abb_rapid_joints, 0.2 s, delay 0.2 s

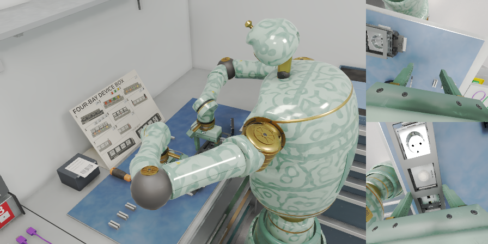R joints 92 9 -95 112 -132 106 -19, 350 24 90, 0 0 -100, 100 -1 0, 75. L joints 123 67 -121 131 117 -91 87, 381 288 126, 0 0 -100, 2 100 0, 67. Torso joints 281. Base. Camera -121 884 904, 46 -69 -56, -86 -51 -8
T_ROB_R: MoveAbsJ [92.4,9.0,-94.9,112.4,-132.5,105.5,-18.7], vmax, fine, tool0;
T_ROB_R: g_MoveTo 74.9;
T_ROB_L: MoveAbsJ [122.5,66.9,-121.4,130.5,117.3,-91.4,87.4], vmax, fine, tool0;
T_ROB_L: g_MoveTo 66.7;
Set_torso [281.1];
Set_base [0.0,0.0,0.0];

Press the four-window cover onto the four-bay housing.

T_ROB_R: MoveAbsJ [91.1,8.9,-96.2,111.6,-133.6,104.2,-18.4], vmax, fine, tool0;
T_ROB_R: g_MoveTo 65.0;
Set_base [0.1,0.0,0.0];
